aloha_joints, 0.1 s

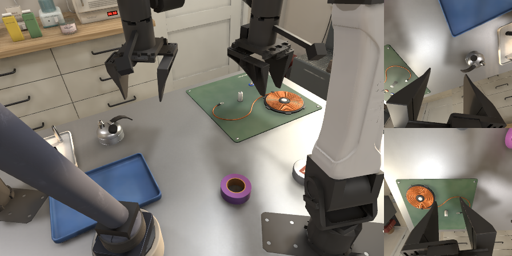R joints 18 12 95 72 88 -29, 343 -225 104, 1 4 -100, -73 69 1, 50. L joints 47 18 83 78 93 46, 269 45 121, 5 2 -100, 1 100 2, 75. Camera -176 -145 401, 77 15 -62, 15 -99 -6
[0.816, 0.323, 1.442, 1.361, 1.622, 0.805, 1.00, 0.314, 0.204, 1.660, 1.253, 1.541, -0.500, 0.67]

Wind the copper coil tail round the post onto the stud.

[0.775, 0.268, 1.495, 1.361, 1.622, 0.764, 1.00, 0.374, 0.244, 1.621, 1.254, 1.540, -0.640, 0.60]
